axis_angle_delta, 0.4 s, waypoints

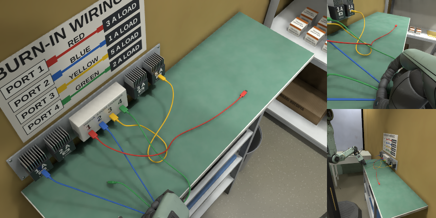R 401 -209 8, 28 -38 -88, -81 -58 0, 0, tips 24 48 128, 26 64 130, 8 54 75, -14 52 68. Base. Camera 443 101 928, -12 -55 -82, -98 21 0

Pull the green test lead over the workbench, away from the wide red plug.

position: -0.1 0.1 0.0; rotation: 0.85 0.37 0.39 0.1; gripper: 0.1; thumb: 0.0 1.0 -0.5; index: 0.1 -0.9 -0.5; middle: 0.0 0.0 0.0; ring: 0.0 0.0 0.0
base: 0.0 0.0 0.0
